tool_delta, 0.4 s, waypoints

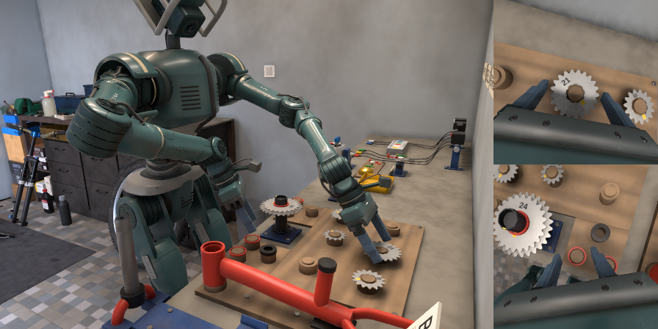R -1 396 820, 44 90 -1, -4 1 -100, 55. L 305 436 750, 48 83 -29, -52 0 -86, 100. Base. Camera 469, -1 28 96, 100 3 0

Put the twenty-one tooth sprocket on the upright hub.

L500501502500500500500 B500500500
